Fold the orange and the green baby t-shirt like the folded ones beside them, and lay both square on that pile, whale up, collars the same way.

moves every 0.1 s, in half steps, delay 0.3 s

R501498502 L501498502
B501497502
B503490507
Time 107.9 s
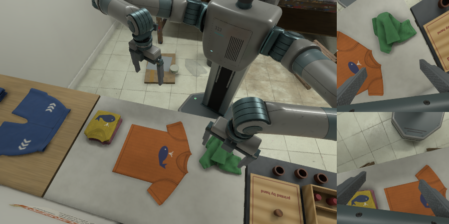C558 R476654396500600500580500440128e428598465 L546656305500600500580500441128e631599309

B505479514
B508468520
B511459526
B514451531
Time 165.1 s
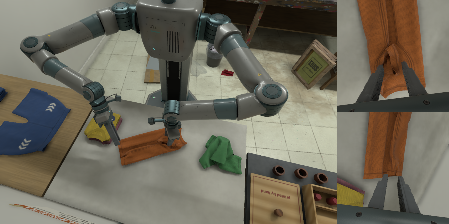C558 R437700332526581447521441422024e352629417 L497713341491600498473500596044e586627345

hold
L501496502500500500496
L501492502500500500490
L500490503
L500490503500500500490
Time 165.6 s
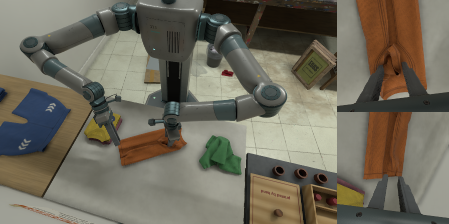C558 R437700332526581447521441422024e352629417 L497714341491600498473500596044e586628345

hold
L501496504500500500491
L499498506
L499500506500500500492
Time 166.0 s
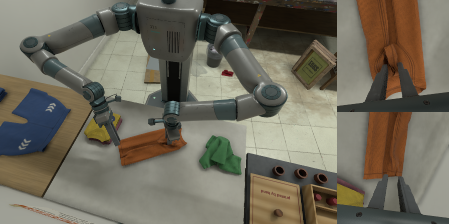C558 R437700332526581447521441422024e352629417 L497713341491600498473500596024e586627345

L501500504500500500493
L501500502500500500495
L501500502
hold
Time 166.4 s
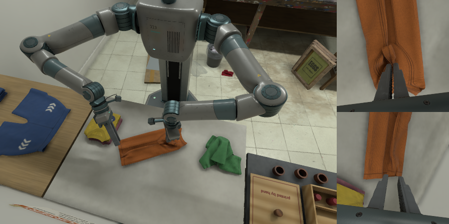C558 R437700332526581447521441422024e352629417 L497713342492600498473500596005e586627344

hold
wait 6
L501496504496498501500
L498492507490494500500
L497486512483490501500e490484497
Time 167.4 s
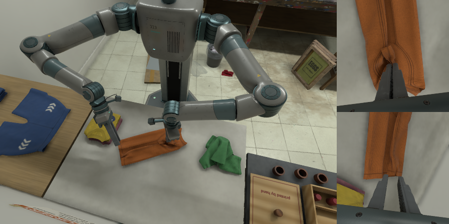C558 R437700332526581447521441422024e352629417 L497713342492600498473500596003e586627344

L493482518478486501500
L493482520473482501500
L491484522470480500500
L490488520467480500500
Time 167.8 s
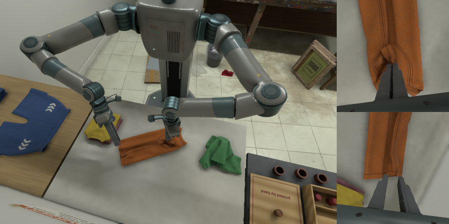C558 R437700332526581447521441422024e352629417 L496711343491599489468508595002e584625344

L489494521466480501500
L490500520464480502500
L490502520464480502500e428522487
Re502506499 L490504520462482503500e419524489
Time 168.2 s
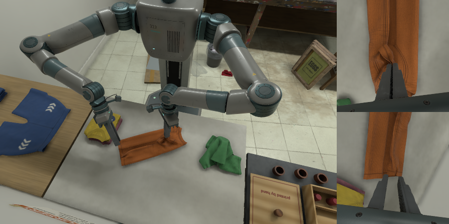C558 R437700332526581447521441422024e352629417 L495709346493596472459523588002e580624343

L490506520464482505500
L492508516465484504500
L492510513470484503500e412526499
L496510511477488503500e426508501
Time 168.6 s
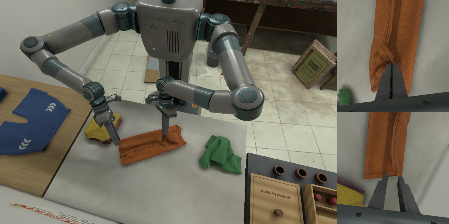C558 R437700332526581447521441422024e352630417 L493710349496587451449540576002e567627341

L498506507484490502500e440494503
L500502503491494502500
hold
hold
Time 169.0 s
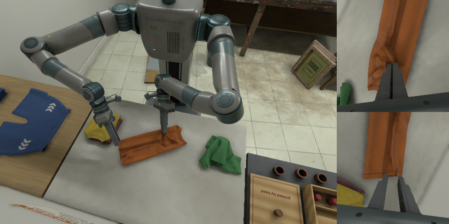C558 R437700332526581447521441422024e352630417 L491712351500577436441552562002e550632341

hold
L502498503
hold
L502496503
L503494500503500500500
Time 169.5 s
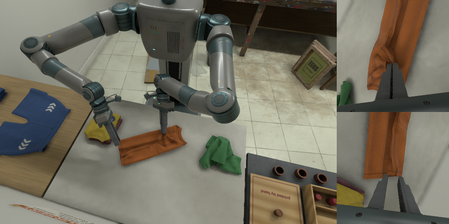C558 R437700332526581447521441422024e352630417 L491712351500576435440552560002e548631341

L503490500504500502500
L502488499507500502500
L502484499510500503500
L502480496510500503500
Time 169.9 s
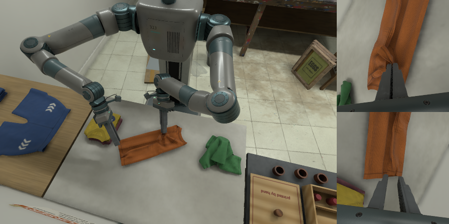C558 R437700332526581447521441422024e352630417 L491712351500576435440552561002e548631341

L505476494512500503500
L505472494514500505500
L506470491516500505500
L504468489516500505500
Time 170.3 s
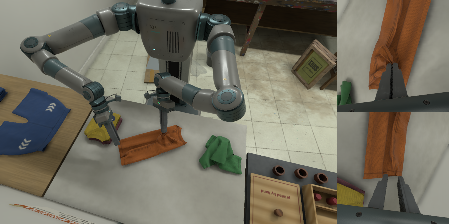C558 R437700332526581447521441422024e352630417 L491709351499580439439548564002e552628340

L506468488518502504500
L505468486518504504500e556466508
L505466484517506502500e554462509
L508466481518506501500
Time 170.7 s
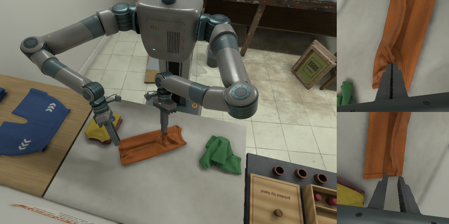C558 R437700332526581447521441422024e352630417 L492704349497585447438540568002e561623341

L509464478517508499500
L509464476519508498500
L509466473517508499500
L509470473519508498500
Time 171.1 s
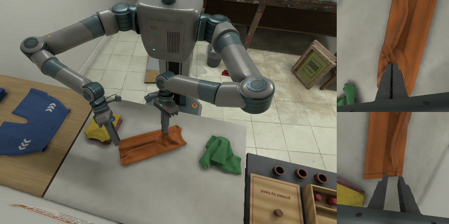C558 R437700332526581447521441422024e352630417 L493698345494591459441530575002e573615343

L511474474517508499500
L509478476517510499500
L510480477514510499500
L509482476513510498500
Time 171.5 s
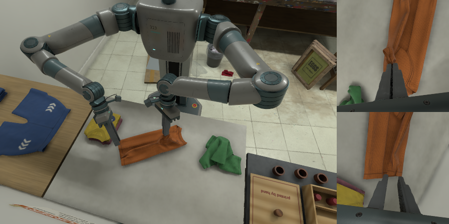C558 R437700332526581447521441422024e352630417 L494693341494595468445523580002e579612344

L509484476513510498500
L509484476512510499500
L509486478513510500500
L507488482510508500500
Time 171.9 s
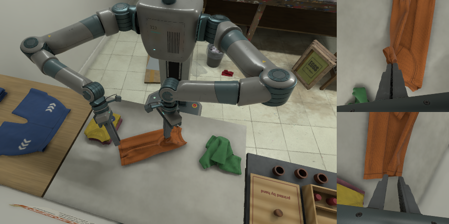C558 R437700332526581447521441422024e352630417 L496690336493597479450515585002e584611346

L506492485510508500500
L504494489507506500500e500498500
L504496492
L504498495503504500500
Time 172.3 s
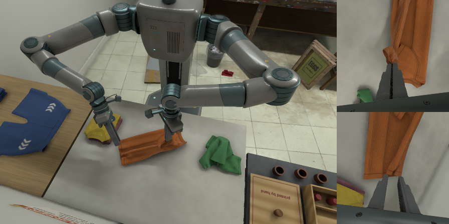C558 R437700332526581447521441422024e352630417 L497688332492599486455509589002e587611346

hold
hold
hold
R498498501500502500500 L501498502500500497500
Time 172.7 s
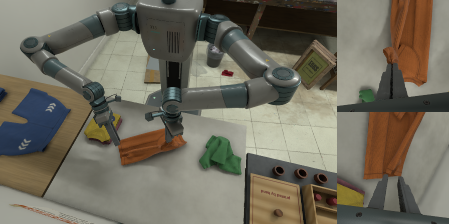C558 R437700332526581447521441422024e352630417 L498688331492599488457507590002e587610346

R497496502502504499500 L501496502501500494500
R494496502505508496500 L500496500502502493500
R491494502506512495503 L498496501503502490500
R488494501508516494500 L498498501505504486500
R488492501510518493500 L498496501505504484500
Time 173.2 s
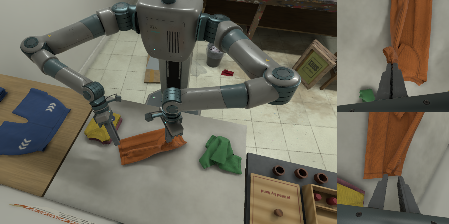C558 R436700332525581447520442421024e352630417 L498687330494599489458507590002e586610346

R484492502512522493500 L498496501507506480500
R481490502514526492500 L498496501506506478500
R478490501516530491500 L497498502508508474500
R477490503517532489500 L498498504508508471500
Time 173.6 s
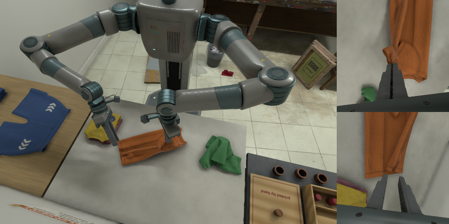C558 R434699332523583449510446417027e351629417 L497687330502600492460508591002e579608345

R477488503518534487503 L495498504509508468500
R476488501519534485504e504486495 L495498504507508470500e441500495
R476488501519534488500 L495498506499502476500e428492497
R476488501519532488500 L496502511491496479500
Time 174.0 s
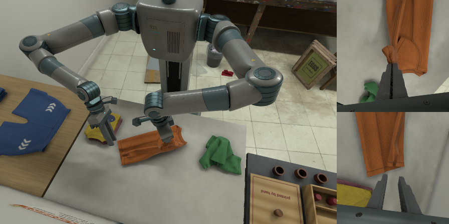C558 R430698332520586453491454412027e352628417 L497687330517598497466509594002e567607343

R477488503517532489500 L497504515484490482500
R476488501517532489500 L496506521481488485500
R476488501517532489503 L497508525479488486500
R477488500517532489500 L496512528479488486500
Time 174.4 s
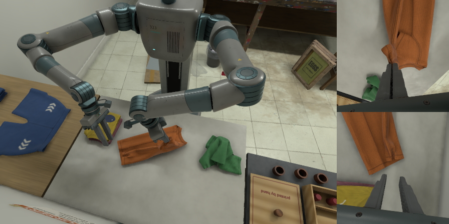C558 R426696332518590460470466411031e352625417 L495687331532595496468515594002e556605343

R480490500517530489500 L496514528481488485500
R483490501517530489500 L495514529482486486500
R486492501513524490500 L495516526480488490500
R488492501510518493500 L495518526478488497500
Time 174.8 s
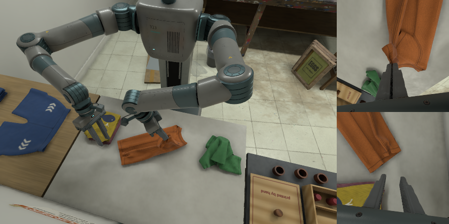C558 R421694332517593466450478416034e352624417 L495689335541590487463530588002e547604344

R490494503506514495500 L496520528474490499500
R491494502506512498500 L496524528474490502500
R491494502506512498500 L495526526474492502500
R493494500508512497503 L495528524476490501500
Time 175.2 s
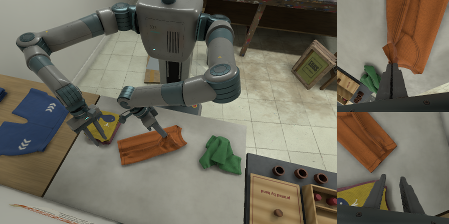C558 R418693332518594471438488422034e352624417 L493693340547586479459542581002e539604344

R496496501506512495500 L497528522476490501500
R498496501505510496500 L497528520476490501500
R501496502503506498500 L497530520477492500500
L499530518482492499500
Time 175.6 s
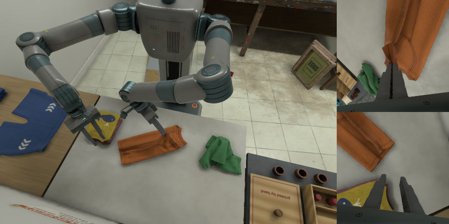C558 R416692332518595474432492427037e352624416 L492697344548582469454554570002e533606345

L499530516483494501500
L500528513486494501500
L500528513486494501500
L500526510487494500500
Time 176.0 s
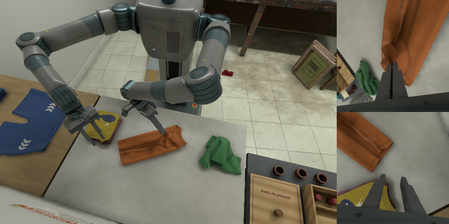C558 R416692332518595475430495429037e352624416 L491703347550577461451563560002e526610346

L502524509487496500500
L502520506490496500500
L502516506491496502500e478514507
L501514504493496500500
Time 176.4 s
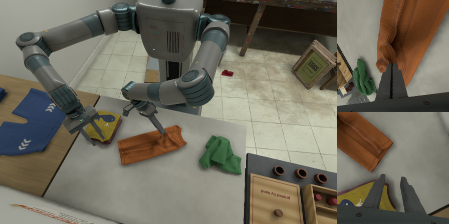C558 R416692332518595475430495429037e352624416 L491708349552573456449568553002e521614347

L502510503
L502506503496498501500
hold
L501500502
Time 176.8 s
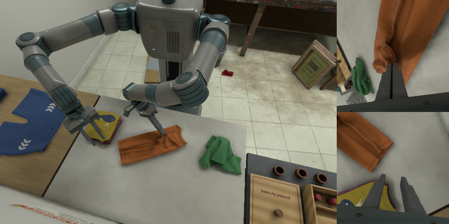C558 R416692332518595475430495429037e352624416 L491711350553571454447570548002e517616348

hold
hold
L503498500500500500510
hold
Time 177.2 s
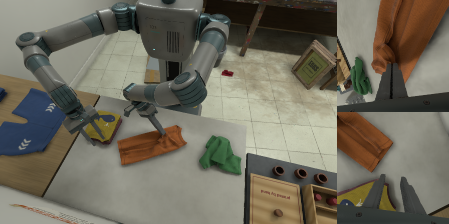C558 R416692332518595475430495429037e352624416 L491712350553571453447571547002e517616348

hold
hold
L501498502500500500510
hold
L501496502
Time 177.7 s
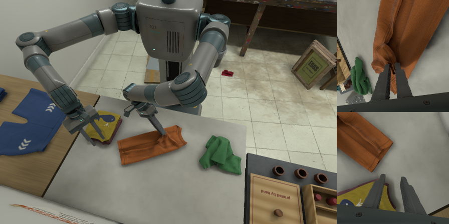C558 R416692332518595475430495429037e352624416 L491712350553571453447571547012e517616348

hold
L501498504
L496498508
L490498513500500500503
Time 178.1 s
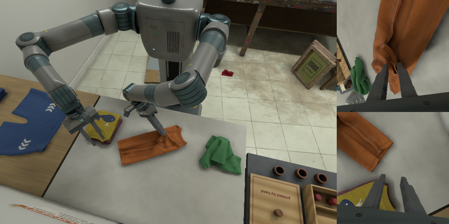C558 R416692332518595475430495429037e352624416 L491712350553571453447571547022e517616349

L485496517
L482494519
L480490520
L480484520
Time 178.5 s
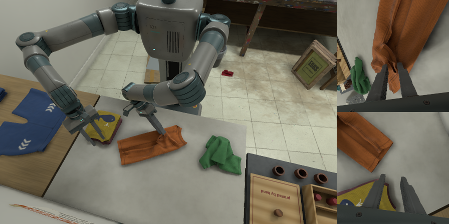C558 R416692332518595475430495429037e352624416 L489712351553571453447571547025e515617349

L483476518
L490476513
L496484508
hold
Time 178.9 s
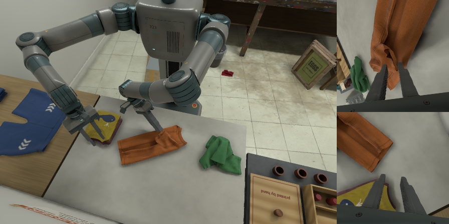C558 R416692332518595475430495429037e352624416 L485709355553571453447571547025e512616351

hold
hold
L501496502501502502500e501488502
L503492500504506502497e504476502
L504488502507508502500e512472499
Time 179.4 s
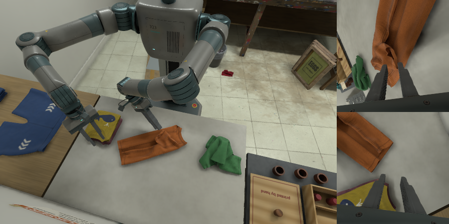C558 R416692332518595475430495429037e352624416 L485708355553571453447571547025e511615351

L506484501509512506500
L506480498512516506500
L508476497516518508500
L508474494519522508500
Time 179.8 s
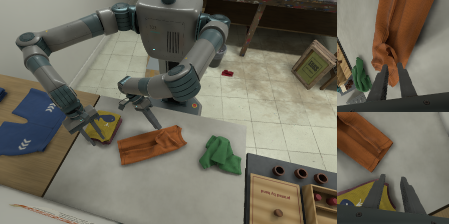C558 R416692332518595475430495429037e352624416 L485706355550573453448568552022e513610351

L510474490520524510496
L512474489521526511500
L510474487521526511500
L512478486521526511500
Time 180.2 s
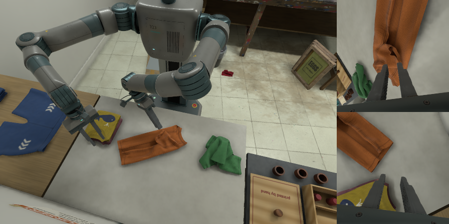C558 R416692332518595475430495429037e352624416 L486702354540580456453560565018e523605348

L511482484521526511497
L512486483523528510500
L512490483521528511497
L513494480521526517500
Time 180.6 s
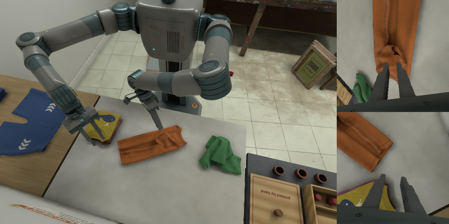C558 R416692332518595475430495429037e352624416 L487698352528588461461547579015e538602345

L513498478521524524500
L515500473520524530500
L514500469519524531496
L515500463519524531500
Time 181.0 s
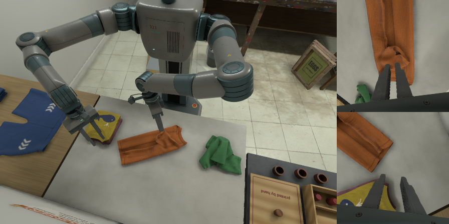C558 R416692332518595475430495429037e352624416 L489697348513594470471533590012e555602343

L514500459519524531500
L513500455519524531500
L514500452519524531494e600538522
L514502452517522529500e584538521
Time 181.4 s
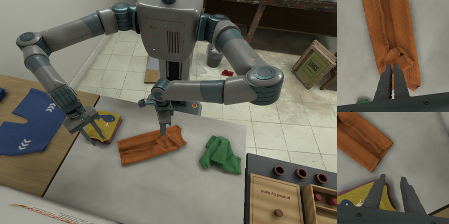C558 R416692332518595475430495429037e352624416 L491697342492598481480517597006e578608344

L512500456515520526500e570540520
L511502462513518523500
L509502468509514518500
L506500475508510514500
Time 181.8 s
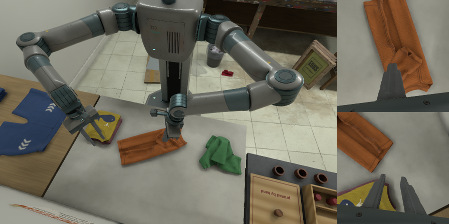C558 R416692332518595475430495429037e352624416 L494698333473596495492503600000e594615348

L503500485504508509500
L502500493
hold
hold
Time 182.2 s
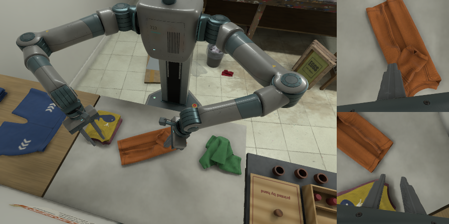C558 R416692332518595475430495429037e352624416 L495698328464593502499497600000e600620350

L501498502
hold
R501498502500502500500
R502498503 L497498500500502500500
R504498505500504500500 L492498496500506500510
R506500508500506500500 L485498494500512500507
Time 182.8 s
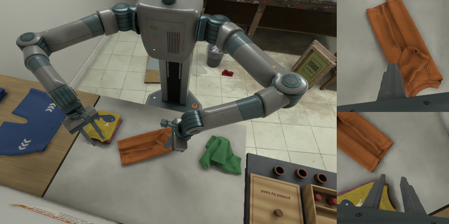C558 R416692332518595475429495429037e352624416 L495699327463593503500497600000e600621350

R507500510499510498500e500496500 L478498491498518501500
R510500513499512498500 L470498487498524501505
R514500515499516498500 L465498484497530500507
R517502515500518497500 L458500481497534500500
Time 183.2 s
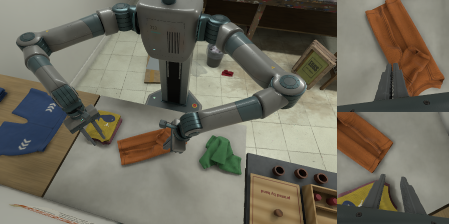C558 R417692332517595474427495432037e352624416 L493698326463593505506497600004e598621349

R519504515500522497500 L453498481496538501505
R521506517500522497500 L448498482496540501500
R523506517499522498500 L448498482496542501504
R522506516499522498500 L447498483494544499500
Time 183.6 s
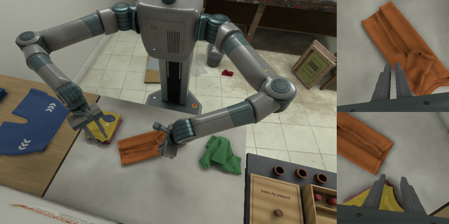C558 R419693335516595472420496440037e352623417 L486698323465593511526499597016e588623345

R524508515498524497500 L447498483494544499505
R522510513499524496500 L446498486494542499500
R524510512499524496500 L448498487497542500505
R524510509500522497500 L447498490496542501500
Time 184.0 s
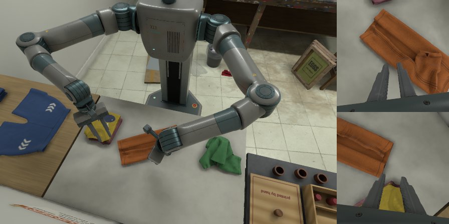C558 R423694337513594469412496452037e352624416 L476698319469593517550501586025e575625342

R524510509499522498500 L447498490496542501500
R526512508502516499500 L444500492494540499500
R529512508503512500500e517500477 L441504495495538496504
R532516506504506499500 L436508498496538495500e380504508
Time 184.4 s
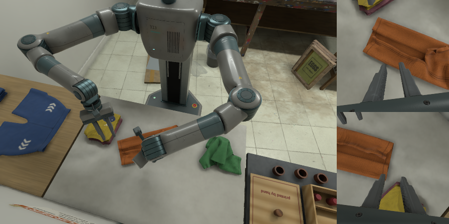C558 R427697338510594467406498465037e354625413 L467698317474594523571502570030e560627340

R534518505504506499500 L433514498496538495500
R534520502504504499500 L434516500496536495500
R532526503504504499500 L438524502496536495504
R526528501503504500500 L452528504498536497500
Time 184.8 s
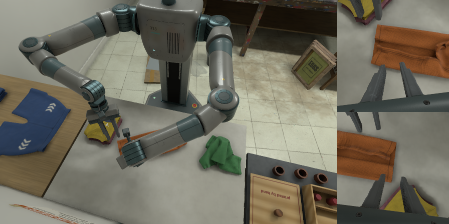C558 R432700339509595469404499471037e357625409 L455700316482595527586502552034e541628342

R521530501503504500500 L465528504496534498500
R514530502503502500500 L482530503496524498500
R510532500 L492532503
R504532499 L502532503
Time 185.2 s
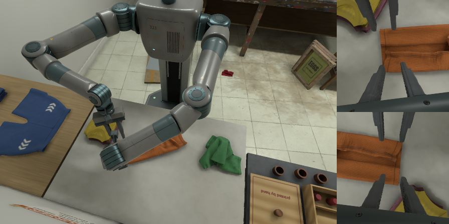C558 R437705339508595471404500473037e361628405 L446705316490595529595500531038e522631346

R502530499 L502530503
R502522499 L502522503
R501516502 L502516503
L504508505
